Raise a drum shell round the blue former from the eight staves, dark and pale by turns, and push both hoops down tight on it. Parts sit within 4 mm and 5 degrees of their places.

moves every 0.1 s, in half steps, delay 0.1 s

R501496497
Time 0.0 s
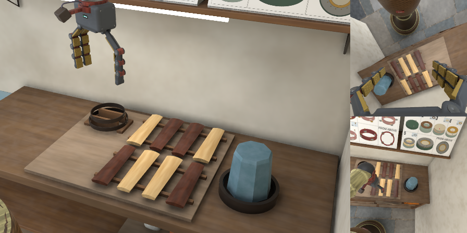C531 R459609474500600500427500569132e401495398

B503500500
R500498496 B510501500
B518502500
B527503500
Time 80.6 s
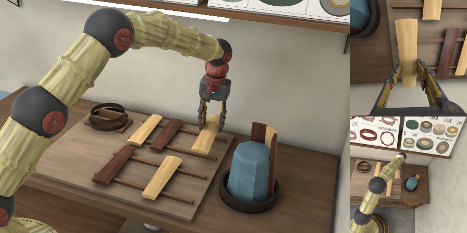C531 R534684540499599515406494533048e465575460

R476448440543492505500
R481456437541496503500
R484460433540498502500
R487466431540500502500
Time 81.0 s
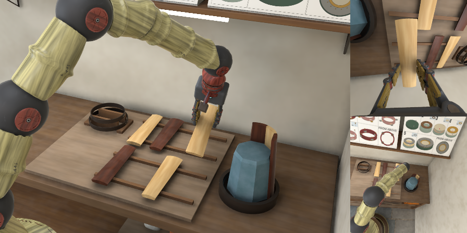C531 R529673528496590544405483526048e458560442

R490468429539502500500
R496474426538502498500
R500476421537504496500
R505480418539506495500
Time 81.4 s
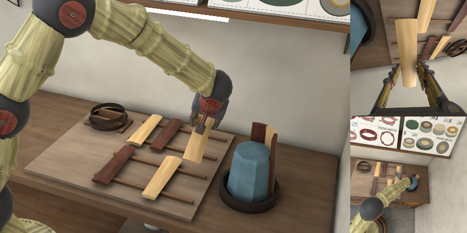C531 R527667514497574567405477521048e453554427

R512482414540510493500
R519486410538512489500
R526492406536512486500
R533498403532514483500
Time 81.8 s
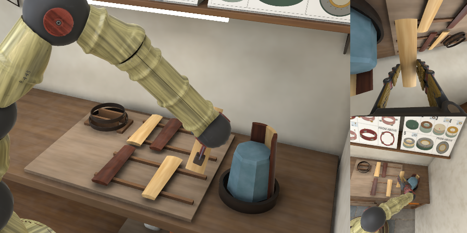C531 R529664496506552585405476521048e453553416

R542502406532516479500
R550508408530518475500
R556514411529518474500
R558518421528518472500
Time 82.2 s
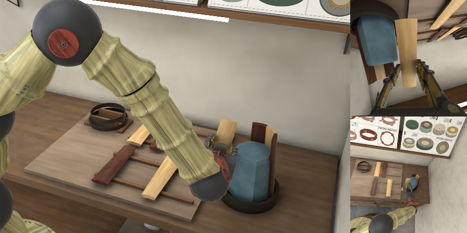C531 R538664476522529593405485527048e461559406

R558520438525516471500
R546518464522514475500
R531514489519508482500
R513506502512504488500
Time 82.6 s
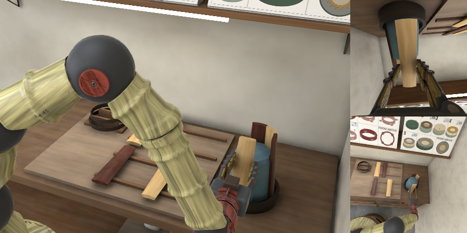C531 R550669462536507593407497536048e475572399

hold
Re536492502
Re534492498
hold
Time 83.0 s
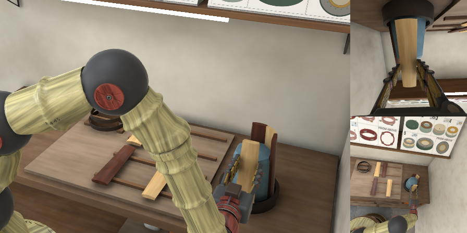C531 R552670462538500593407500538048e478576399

Re533494501
R497496502
R496496505
hold
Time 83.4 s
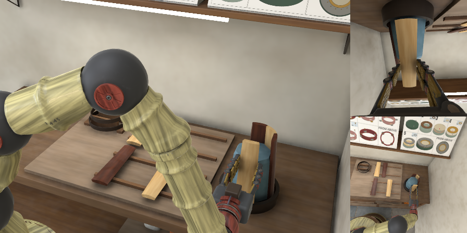C531 R552670462537500593407500537048e478576399

hold
hold
R499496514497500502500
R502496527493498504500
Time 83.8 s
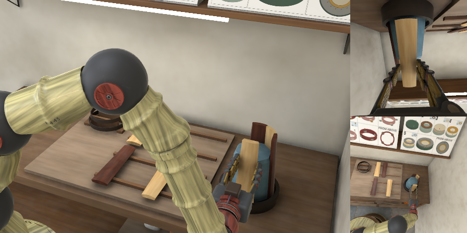C531 R552670463537501593407500537048e478576399

R502500527493498504500
R502508515
R500516504
R499518498
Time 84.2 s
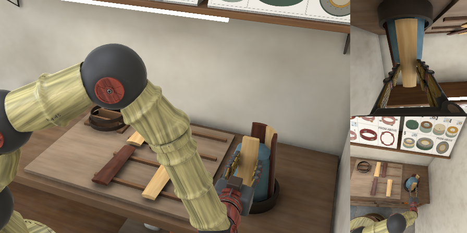C531 R553672468536505593407499536048e478575402

R497516499
R497510499
R496504500
hold
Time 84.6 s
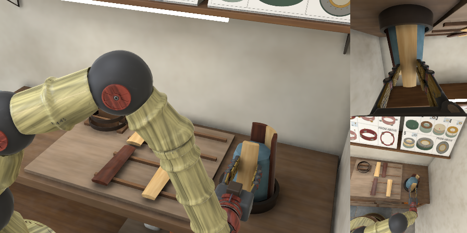C531 R553675467536505593407499537048e480578402

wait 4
R497496499
R496496498
hold
hold
hold
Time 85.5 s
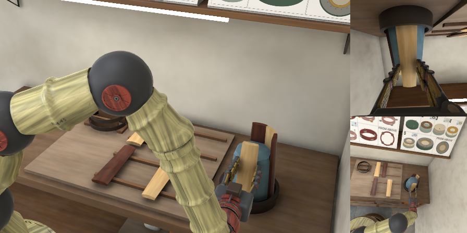C531 R553676467536505593407499537048e480578402

R498496501500500500518
hold
hold
hold
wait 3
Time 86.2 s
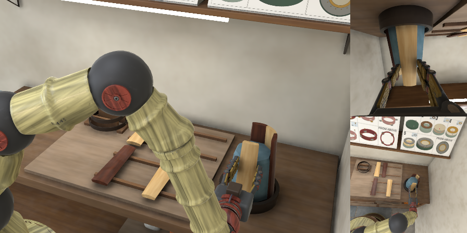C531 R553675467536505593407499537056e480578402

hold
R495496496
R488496479
R483494464498500501500
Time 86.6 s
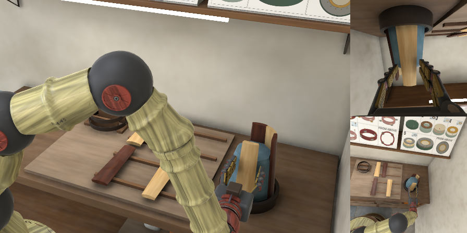C531 R553676467536505593407499537066e480578402

R479494461490492503500
R478492471482482506500
R476492479471472506500
R471490482463466504500
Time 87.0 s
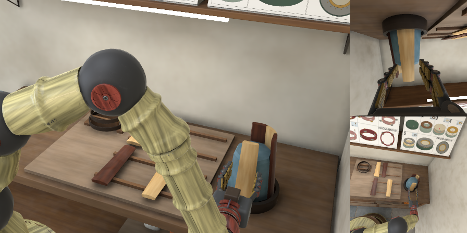C531 R549675460531511594405499531066e477575397

R469486486456462500500
R467484492452462498500
R471484498449464493500
R473482505450466490500
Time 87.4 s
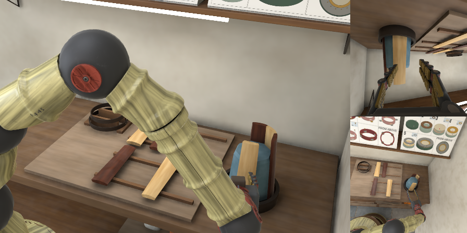C531 R544673457508539592400503507066e470566397

R475482505449468488500
R479480508449470484500
R480480509448472482500
R479478512449476481500
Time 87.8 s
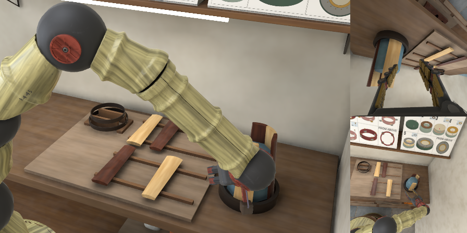C531 R539671458493568573402510482066e461558404

R482478513448478479500
R486478515450478478500
R489478516452478477500
R490478518452478475500
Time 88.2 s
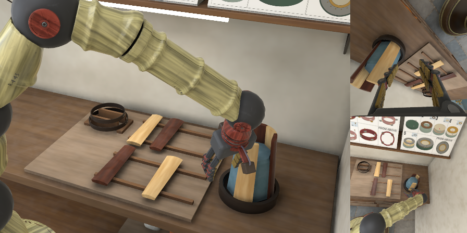C531 R536667460494588547408513464066e450551412

R491478520452480475500
R492476521454480474500
R496476521456480473500
R497474523455480471500
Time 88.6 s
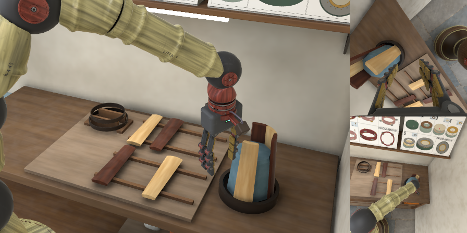C531 R534663464508599511418513444066e442548418

R498474524455480471500
R502474527457478470500
R505476527457476467500
R508476530457474467500
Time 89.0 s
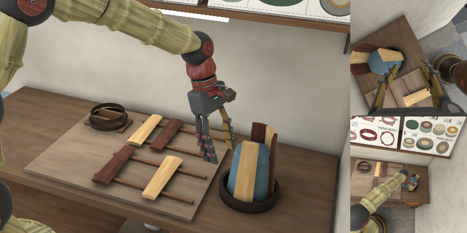C531 R535658469528594483430508429066e437548425

R513476530459472466500
R520478530459470466500
R525484527463470466500
R532490523470472469500
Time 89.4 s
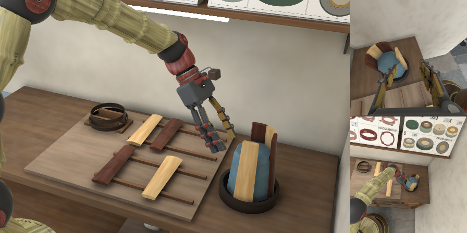C531 R538654475554577465447499415066e435550433

R534502510479476476500
R532508499487482482500
R519508493494490490500
R507502496
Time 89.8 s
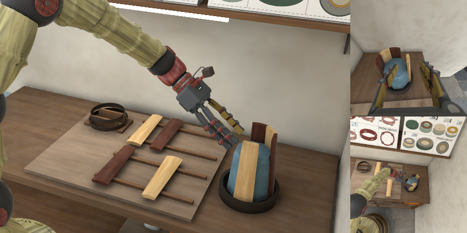C531 R544654478572559464461493408066e437553438

R499498498499498498500
hold
hold
hold
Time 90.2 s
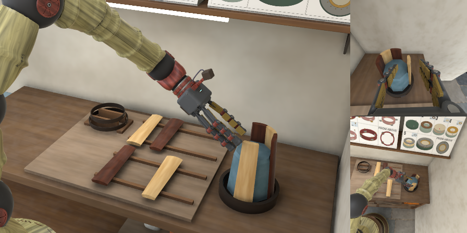C531 R545654478574557465463492408066e437553438

hold
R501498495
hold
R501498495
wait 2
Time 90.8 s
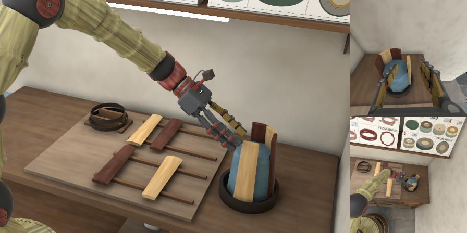C531 R546655478574557465463492408066e437553438

hold
R515510491500500500460
R534524482500500500460
R542534477500498500460
R538528478
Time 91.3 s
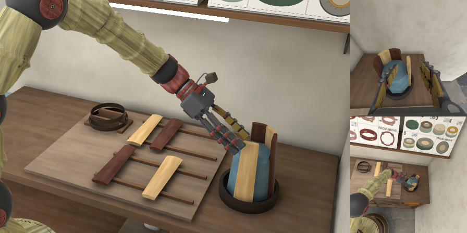C531 R549657476574557465463492408066e440555439

R520516483500498500460
R507502491502500499460
R499496498502500499460
R499496498500500500460
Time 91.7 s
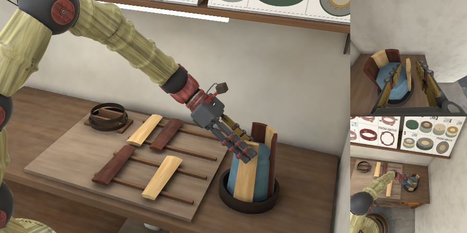C531 R554662474574557466464492407041e443557439

R499498498500500500467
R499496498500500500500
hold
hold
